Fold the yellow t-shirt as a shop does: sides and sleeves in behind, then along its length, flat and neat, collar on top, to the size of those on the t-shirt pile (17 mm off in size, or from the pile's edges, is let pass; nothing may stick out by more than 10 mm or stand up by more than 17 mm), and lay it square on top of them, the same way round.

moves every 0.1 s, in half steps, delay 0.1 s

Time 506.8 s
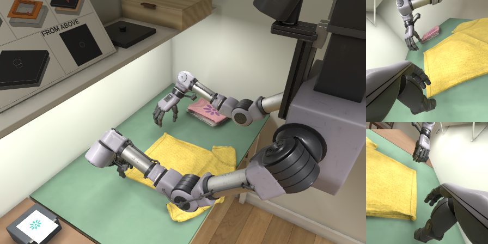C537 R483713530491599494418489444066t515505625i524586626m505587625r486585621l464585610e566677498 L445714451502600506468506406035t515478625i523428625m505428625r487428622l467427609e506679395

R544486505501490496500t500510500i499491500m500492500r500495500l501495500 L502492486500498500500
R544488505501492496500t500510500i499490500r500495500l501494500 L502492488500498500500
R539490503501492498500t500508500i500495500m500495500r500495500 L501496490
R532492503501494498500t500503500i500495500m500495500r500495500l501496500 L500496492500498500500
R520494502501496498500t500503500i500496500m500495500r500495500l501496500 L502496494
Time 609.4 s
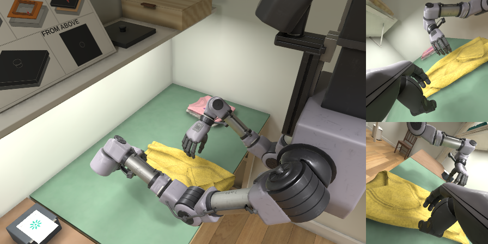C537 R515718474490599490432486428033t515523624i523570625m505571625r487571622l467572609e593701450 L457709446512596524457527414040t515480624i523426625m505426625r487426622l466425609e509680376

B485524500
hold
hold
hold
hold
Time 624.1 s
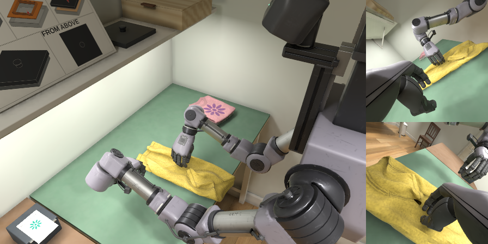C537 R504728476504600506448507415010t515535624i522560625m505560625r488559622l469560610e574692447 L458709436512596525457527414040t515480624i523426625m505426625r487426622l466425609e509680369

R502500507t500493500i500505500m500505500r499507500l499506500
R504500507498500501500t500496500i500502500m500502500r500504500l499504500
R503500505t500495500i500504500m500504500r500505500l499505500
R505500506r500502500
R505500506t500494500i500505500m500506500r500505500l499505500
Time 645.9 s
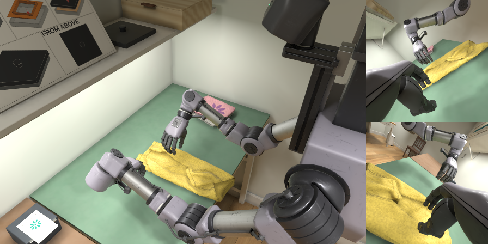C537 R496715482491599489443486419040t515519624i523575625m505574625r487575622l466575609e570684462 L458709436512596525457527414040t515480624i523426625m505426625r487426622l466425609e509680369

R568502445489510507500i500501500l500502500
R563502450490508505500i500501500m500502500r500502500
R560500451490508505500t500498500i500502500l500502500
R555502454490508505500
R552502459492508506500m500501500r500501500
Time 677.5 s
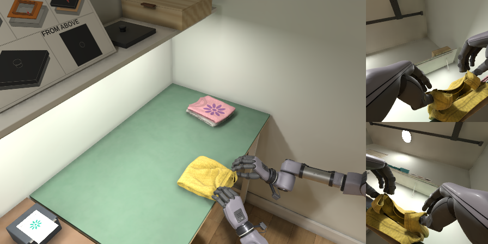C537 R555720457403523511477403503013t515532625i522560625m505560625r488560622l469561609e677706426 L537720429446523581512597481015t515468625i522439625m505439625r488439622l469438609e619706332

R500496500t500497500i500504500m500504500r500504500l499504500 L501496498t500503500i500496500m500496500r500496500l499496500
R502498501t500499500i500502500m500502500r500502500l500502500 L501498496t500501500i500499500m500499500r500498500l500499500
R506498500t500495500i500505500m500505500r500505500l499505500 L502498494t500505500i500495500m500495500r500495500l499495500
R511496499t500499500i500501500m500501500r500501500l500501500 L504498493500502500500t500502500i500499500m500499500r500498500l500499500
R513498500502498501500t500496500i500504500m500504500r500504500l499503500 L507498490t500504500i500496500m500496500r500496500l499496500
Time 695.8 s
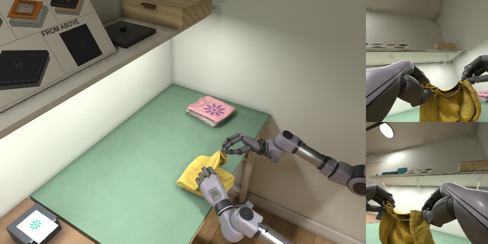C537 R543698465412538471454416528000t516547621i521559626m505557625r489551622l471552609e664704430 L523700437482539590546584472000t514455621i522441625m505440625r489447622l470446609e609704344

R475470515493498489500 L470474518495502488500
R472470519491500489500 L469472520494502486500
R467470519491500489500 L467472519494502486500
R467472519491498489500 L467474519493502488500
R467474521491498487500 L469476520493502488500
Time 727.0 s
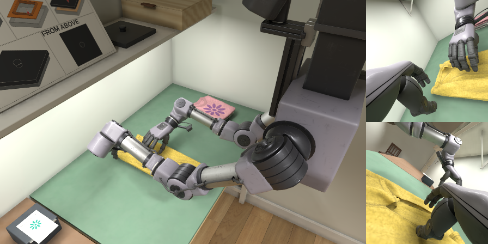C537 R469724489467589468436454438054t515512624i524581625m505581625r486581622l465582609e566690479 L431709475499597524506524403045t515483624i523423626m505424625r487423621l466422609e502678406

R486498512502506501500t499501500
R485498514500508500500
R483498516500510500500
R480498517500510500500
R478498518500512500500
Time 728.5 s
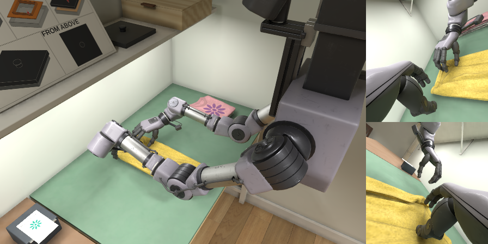C537 R454724502458588479421453460053t516513624i524581625m505581625r486581622l465582609e560686482 L431709475499597524506524403045t515483624i523423626m505424625r487423621l466422609e503678406

R479500515500512500500
R479500515500512500500
R478500512500512500500
R478502512502512501500
R478500512502510501500
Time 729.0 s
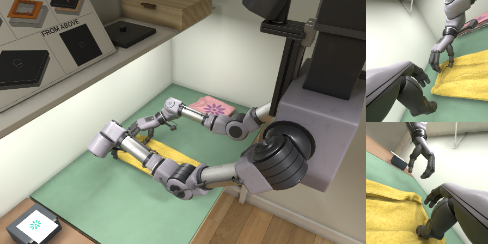C537 R448724506456588484417453471053t515513624i524581625m505581625r486581622l465582609e556682483 L431709475499597524506524403045t515483624i523423626m505424625r487423621l466422609e503678406

R479500515500510500500
R479500515500510500500
R480500513500512500500
R478500510500510500500
R478500510502510501500
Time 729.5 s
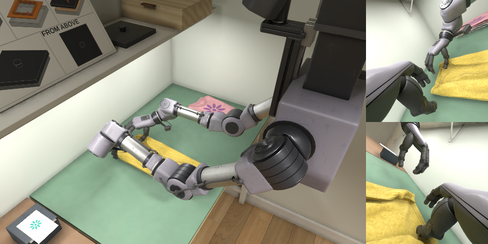C537 R442724510455588488415453478053t515513624i524581625m505581625r486581622l465582609e553679484 L431709475499597524506524403045t515483624i523423626m505424625r487423621l466422609e503678406

R478500510502510501500
R481500509500508500500
R483500508500508500500
R486498506500506500500
R491500503500504500500
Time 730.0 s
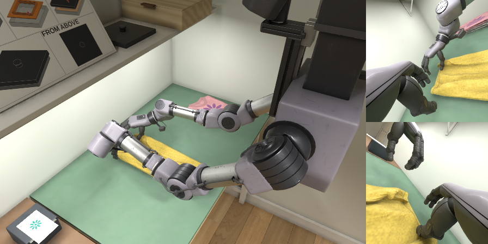C537 R437724513454588492413453485053t515513624i524581625m505581625r486581622l465582609e549673485 L431709475499597524506524403045t515483624i523423626m505424625r487423621l466422609e503678406

R493500502
hold
hold
hold
R500498500
R499496498
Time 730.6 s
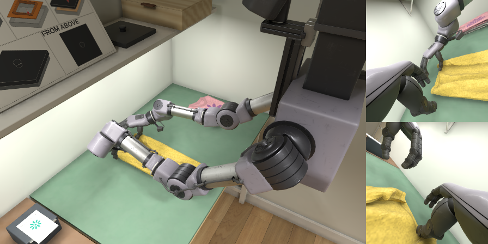C537 R435724513453588493413453487053t515513624i524581625m505581625r486581622l465582609e547671486 L431709475499597524506524403045t515483624i523423626m505424625r487423621l466422609e502678406

R499492496501502498500
R500488494
R500482494501500496500
R499478496500498494500m500499500r500499500l500499500
R500474500501498490500
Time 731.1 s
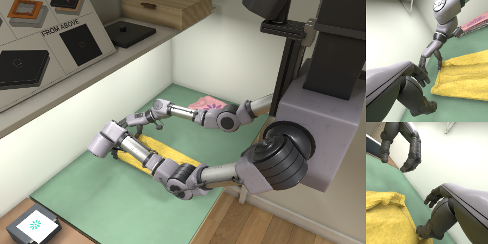C537 R435721512456589494412455487053t515513624i524581625m505581625r486581622l465582609e548673483 L431709475499597524506524403045t515483624i523423626m505424625r487423621l466422609e502678406

R502472507503498484500t500502500i500499500m500498500r500498500
R505474512504496480500t500504500i500498500m500499500l500499500
R508480517504494480500t500501500i500499500m500499500
R512488522503494484500t500502500i500499500m500499500r500499500l500498500
R514494523502494488500t501506500i500496500m500497500r500498500l500498500
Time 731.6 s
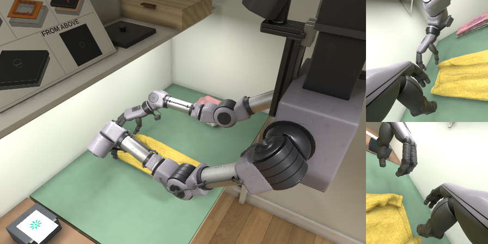C537 R437715515470595494406469482049t515515624i523579625m505580625r486580622l465580609e544668485 L431709475499597524506524403045t515483624i523423626m505424625r487423621l466422609e503678406

R515498521503494490500t500501500i500499500m500499500
R513498520502494494500t500505500i500497500m500498500l500499500
R510500515501496496500t500498500i500500501m500499500l500499500
R507500511501498498500i500500501
Ri500501500
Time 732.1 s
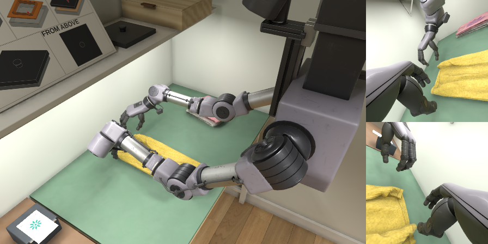C537 R441714520476597495406476478044t515518624i523577626m505577625r486578622l465578609e543664489 L431709475499597524506524403045t515483624i523423626m505424625r487423621l466422609e502678406

Rm500501500
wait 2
R504502499501500498500
R509506497501498496500t500499500l500501500
R514512494502498494500
R519516491500498494500i500501500m500501500r500501500
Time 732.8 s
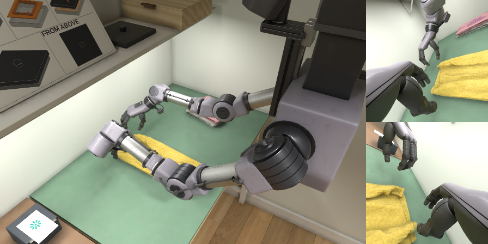C537 R442715520478597495405477477046t515516624i523578625m505578625r486578622l465578609e544665489 L431709475499597524506524403045t515483624i523423626m505424625r487423621l466422609e502678406

R517520491500498492500
R512520495502498492500
R505520497502500492500
R501522498502500492500
R498520499502500494500
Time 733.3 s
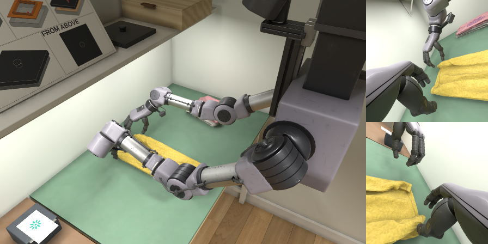C537 R446720518484599496404484476048t515516624i523578625m505579625r486579622l465579609e545667488 L431709475499597524506524403045t515483624i523423626m505424625r487423621l466422609e502678406

R498518501501500496500
R500514500
R500508500501500498500t500502500i500498500m500498500r500498500l500499500
R500506500t500503500m500499500r500495500l501496500
Rt500508499i500496499m500498499r501494500l501494500
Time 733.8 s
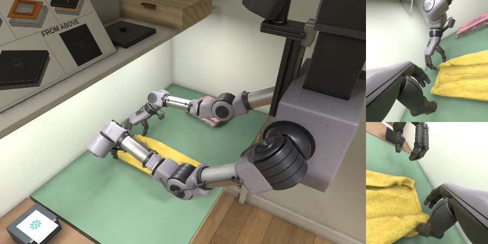C537 R446725518488599497404488475047t515516624i523578625m505578625r486578622l465579609e542663489 L431709475499597524506524403045t515483624i523423626m505424625r487423621l466422609e502678406

R500504500t500502500i500497500m500497500r500498500l500498500
Rt500502500m500499500r500497500l501497500
R500502500t501510499i500494500m500497500r500497500l501497500
R498502499t500502500i500498500m500498500r500497500l501497500
Rt500503500i500496500m500495500r500496500l501496500
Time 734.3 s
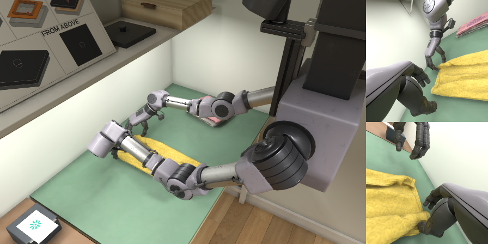C537 R446725518488599497404488475037t515522624i523573625m505575625r487572622l467573609e542662489 L431709475499597524506524403045t515483624i523423626m505424625r487423621l466422609e502678406

R500502500i500497500m500496500
Rm500495500
Rt500505500i500497500m500499500r500497500l501497500
Rt501511498i500495499m500498500r500496500l501497500
Rt500499500i500500501m500500501r500499500l500500499
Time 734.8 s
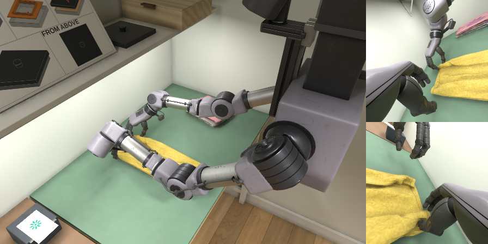C537 R446726518488599497404488475028t515525624i522568625m505569625r487568622l467569609e542661489 L431709475499597524506524403045t515483624i523423626m505424625r487423621l466422609e502678406

Rt500502500i500498500m500497500r500498500l500498500
Rt500501500i500498500r500496500l501496500
Rt500508499i500494499m500496499
Rt500507498m500496499r500496500l501496500
R500502500t501511497i499493498m500495499r500497500l501497500
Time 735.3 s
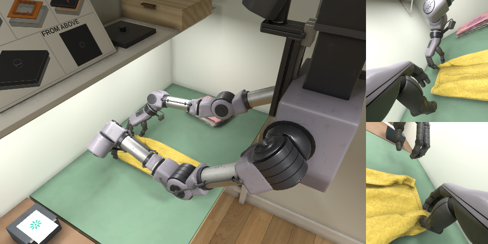C537 R446726518488599497404488475018t516532623i522564625m505567625r488563622l468564609e542662489 L431709475499597524506524403045t515483624i523423626m505424625r487423621l466422609e502678406

R500502500499500502500t501510497i500494498m500495499r500497500l501497500
R500500500499500504500t501515494i499491497m500495498
Rm500495499r500498500l500498500
Rt501509496r500498500l500498500
Rt501507498
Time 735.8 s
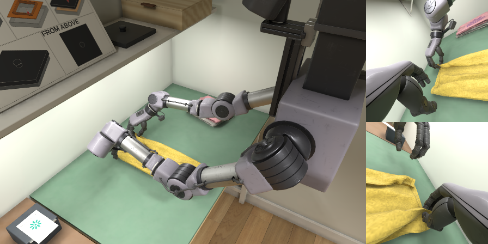C537 R446726518487599496404486475000t516543620i521558624m505560623r488559622l469560609e542663489 L431709475499597524506524403045t515483624i523423626m505424625r487423621l466422609e502678406

Rt502513495i499490497m500496499r500498500l500498500
R500502500t502516493i499488496m500495498r500498500
Rt502516493i499487496m500494498r500498500l500498500
Rt502517492r500498500
Ri499486495m500494498l500498500
Rt503518492m500493498r500498500l500498500
hold
Ri499485494
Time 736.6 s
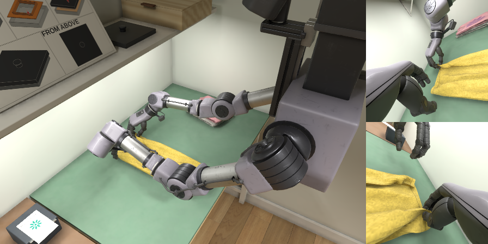C537 R446726518487599496404486475000t515545621i521558625m505558625r489554622l470555609e542662489 L431709475499597524506524403045t515483624i523423626m505424625r487423621l466422609e502678406

Rt503519491m500493497r500499500l500499500
Rm500492497r500499500l500499500
hold
Ri499484494r500499500l500499500
hold
Rr500499500l500499500
R498498499t503520491
R497496497m500492496
R496494493499500502500i499484493l500499500
R495494490t503520490i499483493r500499500
R493496489499500502500m500491496
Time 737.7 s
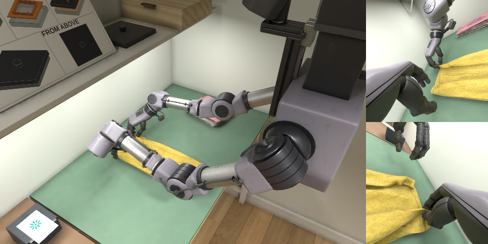C537 R445725517486599496404486475000t515545622i521558625m505558625r489552622l471553609e542663489 L431709475499597524506524403045t515483624i523423626m505424625r487423621l466422609e502678406

R491496489
R491498489499500504500
R491500487499500504500
R493502488499500504500
R493502489499500504500
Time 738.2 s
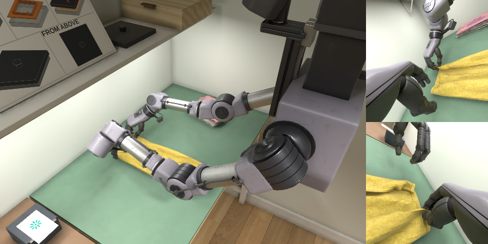C537 R443725514484599496405483475000t515545622i521558625m505557625r489551622l471552609e542663487 L431709475499597524506524403045t515483624i523423626m505424625r487423621l466422609e502678406

R496502493
R497500497
hold
hold
hold
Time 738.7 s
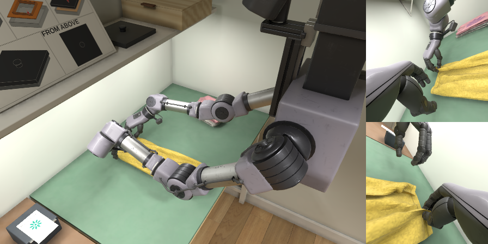C537 R442725512482598495405481475000t515545622i521558625m505557625r489551622l471552609e542663487 L431709475499597524506524403045t515483624i523423626m505424625r487423621l466422609e502678406

hold
R502502501499500502500
R503504503
R505508506499500504500
R504506507
R504506507499500504500
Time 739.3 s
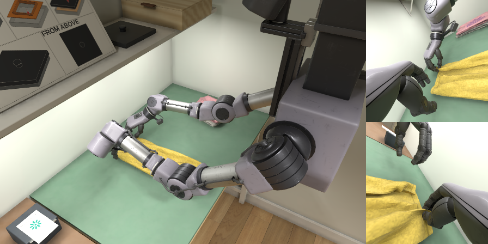C537 R442726513480598495405480476000t515545622i521558625m505557625r489551622l471552609e543664487 L431709475499597524506524403045t515483624i523423626m505424625r487423621l466422609e502678406

R503506505
R499504502499500504500t502513494i499488495m500494497r500502500l500502500
R494500500499500504500t501501500i500495498m500498499r500505500l499505500
R492498498499500504500t500488503i500504500m500504500r499507499l498510500
R490496497500500506500t500490503i500501500m500501500r499506500l499505500
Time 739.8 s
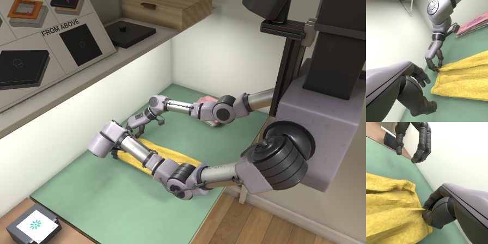C537 R442727514477597494406476476000t515544622i521558625m505558625r489554622l470555609e543664488 L431709475499597524506524403045t515483624i523423626m505424625r487423621l466422609e503678406

R492498498500500506500t500487502i500505500m500505500r499507500l499506500
R494498498499500504500t500495501i500501500m500501500r500503501l500501500
R498494499t500495500i500504500m500504500r500505500l499505500
R499488502t500499500i500501500m500501500r500502500l500502500
R500482500t500497500i500504500m500504500r500505500l499505500
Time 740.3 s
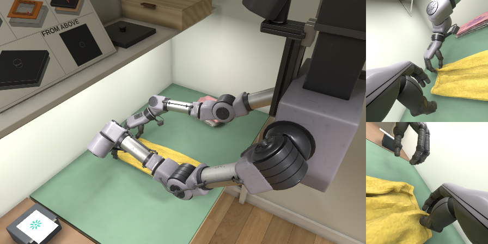C537 R440725514473596493407473476016t515531625i522562625m505562625r488562622l469563609e543665488 L431709475499597524506524403045t515483624i523423626m505424625r487423621l466422609e502678406

R498476499t500499500i500501500m500501500r500502500l500501500
R498474499t500496500i500504500m500504500r500504500l499504500
R499476502t500499500i500501500m500501500r500501500l500501500
R501480502t500496500i500504500m500504500r500504500l499504500
R500486500t500496500i500504500m500504500
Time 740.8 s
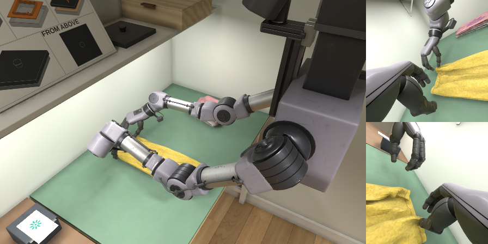C537 R440720514473596493407473476023t515528624i522565625m505566625r488566622l468567609e544666487 L431709475499597524506524403045t515483624i523423626m505424625r487423621l466422609e502678406

Rr500503500
Rt500498500
Rl500501500
hold
R502500501
R506498502 L498500501500498500500
R512496502500498500500 Li500501500r500501500l500501500
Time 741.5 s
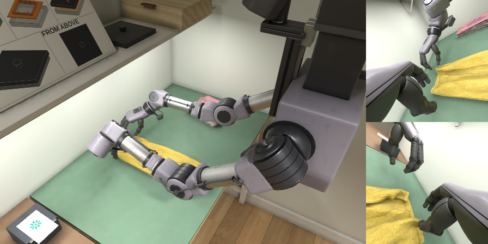C537 R440718514473596493407473476030t515524624i522569625m505570625r487569622l467570609e544667486 L431709475499597524506524403045t515483624i523423626m505424625r487423621l466422609e502678406

R521490500500496500500 L497498503500496500500
R532486499500494500500 L494498505499492502500
R545482497500492500500 L494498507499490502500t500499500m500501500
R557478498500492500500 L492498506498488501500i500501500r500501500l500501500
R564476496499490498500 L489498507498488499500t500496500i500503500
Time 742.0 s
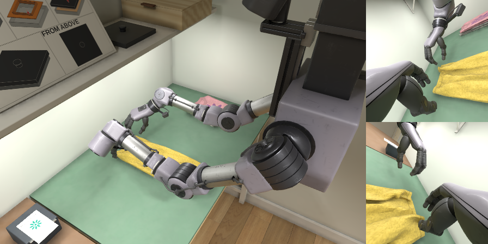C537 R447715514474596493408473472030t515524624i522569625m505570625r487569622l467570609e550675484 L430709476497597523511524403044t515483624i523424626m505424625r487424621l466423609e503678407

R567474493499488498500 L489496509500486500500t500499500i500501500m500501500r500501500l500501500
R567476491501486498500 L489496509499484502500
R567480491501488498500 L489496507498486501500i500500499m500501500r500501500l500501500
R566482488498488499500 L487496509498486501500
R561486485498488499500 L487496509498486501500t500499500i500501500m500501500r500501500l500501500
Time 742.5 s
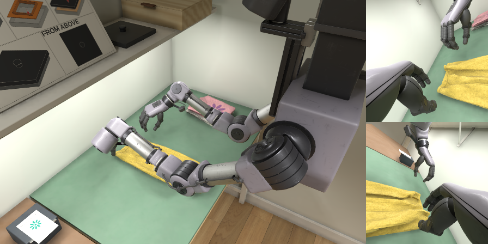C537 R465708512475596491411474462030t515524624i522569625m505570625r487569622l467570609e561686481 L427708478494597521524522405041t515481624i523425625m505425625r487425622l466424609e505677409

R561490483499486498500 L489498509498484499500t500496499i500502500
R561494478499486498500 L489498509498484499500t500499500i500500501m500501500r500501500l500501500
R557498475499488498500 L489496509498484501500t500498500i500501500
R556500473501488498500t500501500i500499500m500499500l500499500 L489496509498486501500t500501500m500501500r500501500l500501500
R556500473501488498500 L489496509498486501500
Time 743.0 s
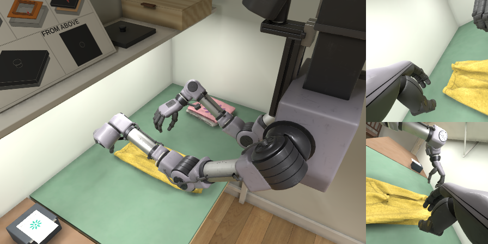C537 R482706506477597488416474453030t515524624i522569625m505570625r487569622l467570609e570693479 L423707480491598518537521409038t515479624i523426626m505426625r487426621l466425609e506676413

R556500473499488498500 L487496509498486501500t500500501r500501500l500501500
R556500473498486499500 L487496509498484501500t500496500i500502500
R556502473498486499500 L489496509498484499500t500499500i500501500m500501500r500501500l500501500
R554502472501488498500 L489498509498486499500
R552502472501488498500r500499500 L487498509498486501500t500501500r500501500l500501500
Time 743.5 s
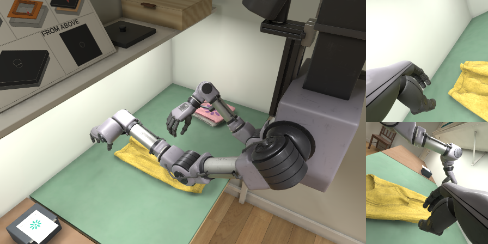C537 R499706498479597485422475443029t515525624i522568625m505569625r487569622l467569609e582699475 L420706483489598515550519415035t515477624i523428625m505427625r487427621l466427609e506672417

R548502472499488498500 L488496507498486501500
R545502474499490498500 L491496508500488500500l500501500
R537500480500492500500 L494498507500490500500t500496500i500502500m500501500
R528500481500492500500 L493498504498492499500t500499500i500501500
R520502489 L494498505498494499500
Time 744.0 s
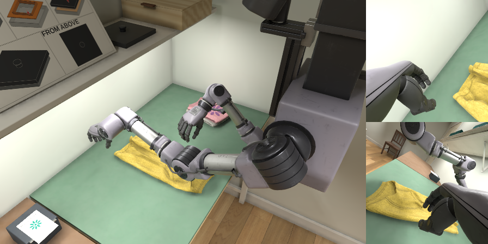C537 R510706492481597484427476436029t515525624i522568625m505569625r487568622l467569609e589702472 L417706485487598513559518421034t515478624i523429625m505428625r487428621l467427609e506670419

R511502493 L495498503499496502500t500502500i500499500
R505500497
hold
hold
hold
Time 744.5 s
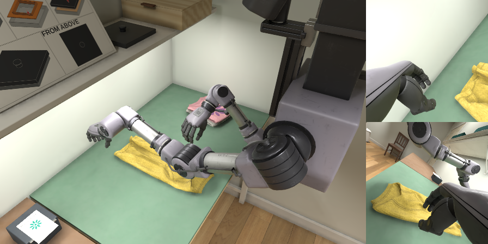C537 R513706490482597484428476435029t515525624i522568625m505569625r487568622l467569609e591703471 L416705485486598511561517423034t515478624i523429625m505429625r487428621l467428609e506669420

B499502497
B498509488
B496520474
L499500498 B494530461
B493539449
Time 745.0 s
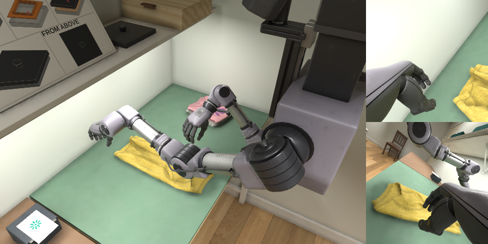C537 R515706489481597485425476438029t515525624i522568625m505569625r487568622l467569609e592703463 L419705489487598512557517420034t515478624i523429625m505429625r487428621l467428609e504669419

B492547439
B491553431
B491556427
B491557425
B491556426
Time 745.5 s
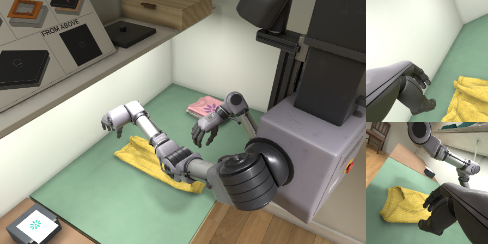C537 R524706482478597489413476456029t515525624i522568625m505569625r487568622l467569609e594703442 L429705503490598514538517409034t515478624i523429625m505429625r487428621l467428609e498669416

B492554429
R500500500 B492549435
B493544442
B494536451
B495527464
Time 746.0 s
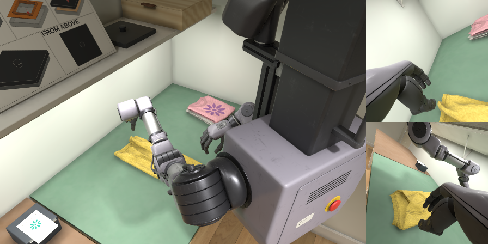C537 R531706471476597495405476480029t515525624i522568625m505569625r487568622l467569609e589703415 L445705516494598516514517402034t515478624i523429625m505429625r487428621l467428609e490669415

B497517478
B499507491
hold
hold
hold
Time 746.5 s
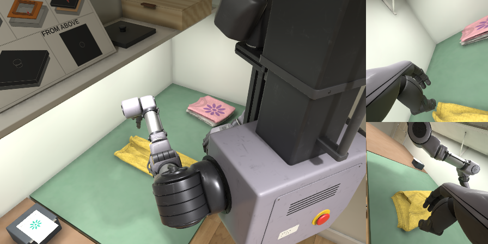C537 R533706468476597497404476487029t515525624i522568625m505569625r487568622l467569609e586703408 L450705519495598517506517402034t515478624i523429625m505429625r487428621l467428609e487669415

hold
hold
hold
L500502500
R500510500e500510500 L500510500e500510500
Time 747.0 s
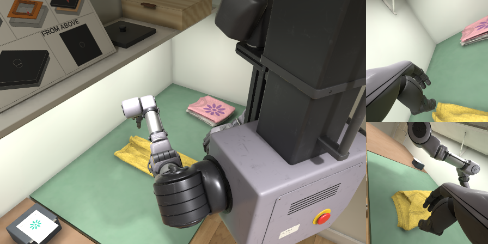C537 R533706468476597497404476487029t515525624i522568625m505569625r487568622l467569609e586703408 L450705519495598517506517402034t515478624i523429625m505429625r487428621l467428609e487669415

R500526500e500526500 L500526500e500526500
R500542500e501540498 L500542500e500540500
R501548498e501544498 L500546500e500544500
R500544500e500542500 L500542500e500544500
R500534500e499540504 L500534500e500540500
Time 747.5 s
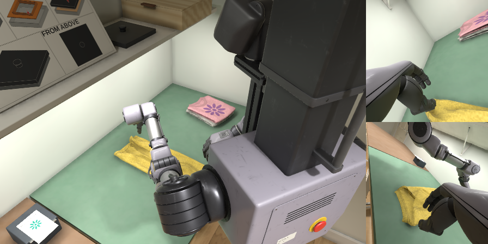C537 R533716468476597497404476487029t515525624i522568625m505569625r487568622l467569609e586710408 L450715519495598517506517402034t515478624i523429625m505429625r487428621l467428609e487676415

R500516500e499524504 L500518500e500524500
hold
hold
hold
R500502500
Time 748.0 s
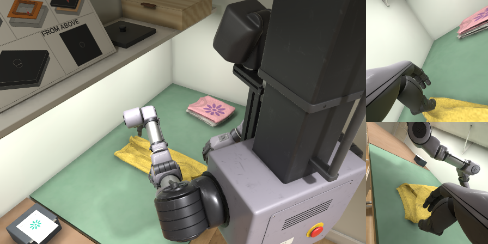C537 R533719468476597497404476487029t515525624i522568625m505569625r487568622l467569609e586715408 L450718519495598517506518402034t515478624i523429625m505429625r487428621l467428609e487682415

hold
R500502500 L500502500498502501500
R498504499t500499500i500501500m500501500r500501500l500501500 L502506501495506503500t500499500i500501500r500501500l500501500
R496510501501498498500 L504512499491512503500t500496500
R496516501501496496500 L506518500488516505500t500499500
